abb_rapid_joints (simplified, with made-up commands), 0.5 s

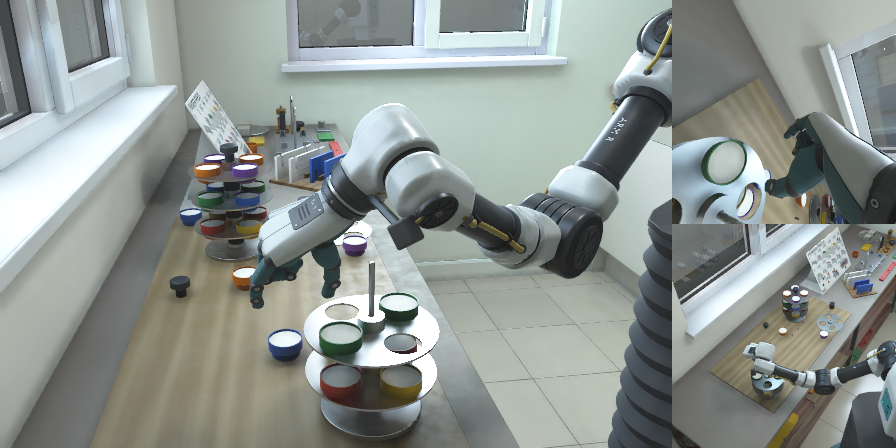R joints 46 6 78 -27 -92 9, 595 -379 169, -18 -33 -93, 89 -46 -1, 48, tips 15 4 125, 15 89 126, 6 44 74, -10 42 64, -22 39 58. Torso joints 316. Base. Camera 983 119 504, -63 -68 -36, -73 68 -1
MoveAbsJ [45.9,5.9,77.9,-27.0,-91.5,9.2], v10, fine, tool0;
g_MoveTo 47.7;
Set_thumb [15.0,3.8,124.5];
Set_index [15.1,89.4,125.5];
Set_middle [6.2,43.7,73.7];
Set_ring [-10.0,41.8,64.0];
Set_little [-21.8,39.5,58.2];
Set_torso [315.5];
Set_base [0.0,0.0,0.0];

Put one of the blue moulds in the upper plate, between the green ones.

MoveAbsJ [25.7,28.6,94.2,13.7,-76.7,-12.8], v400, fine, tool0;
g_MoveTo 47.9;
Set_thumb [14.9,4.0,124.5];
Set_index [14.8,90.3,125.5];
Set_middle [6.2,43.7,74.5];
Set_ring [-10.0,40.8,64.9];
Set_little [-21.0,39.5,59.4];
